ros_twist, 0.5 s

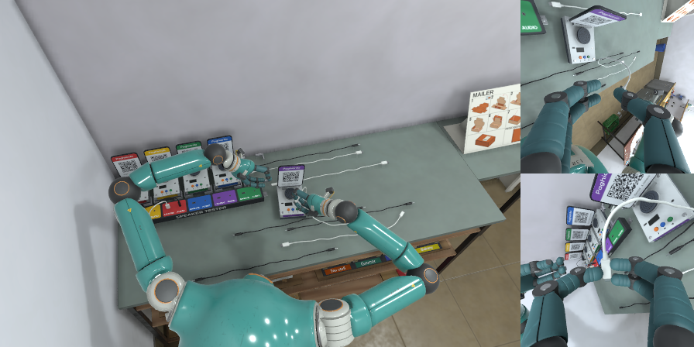R 498 -94 245, 45 71 -55, -16 -54 -83, 8, tips 0 -14 128, 12 12 130, -12 12 129. L 525 24 306, 18 -67 -72, 12 -71 69, 17, tips 0 18 146, 12 -17 147, -12 -17 147. Base. Camera -236 -95 1388, 59 10 -80, 16 -99 -1

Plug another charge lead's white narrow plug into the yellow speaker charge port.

right_twist: {linear: {x: 0.000, y: 0.000, z: 0.001}, angular: {x: -0.80, y: -1.25, z: 0.98}}
right_gripper: {position: 0.000}
right_thumb: {thumb_x: 0.000, thumb_y: 0.000, thumb_z: 0.000}
right_index: {index_x: 0.000, index_y: 0.000, index_z: 0.000}
right_middle: {middle_x: 0.000, middle_y: 0.000, middle_z: 0.000}
left_twist: {linear: {x: -0.034, y: -0.056, z: -0.002}, angular: {x: 0.00, y: 0.00, z: 0.00}}
left_gripper: {position: 0.018}
left_thumb: {thumb_x: 0.000, thumb_y: 0.000, thumb_z: 0.000}
left_index: {index_x: 0.000, index_y: 0.000, index_z: 0.000}
left_middle: {middle_x: 0.000, middle_y: 0.000, middle_z: 0.000}
cmd_vel: {linear: {x: 0.000, y: 0.000}, angular: {z: 0.000}}
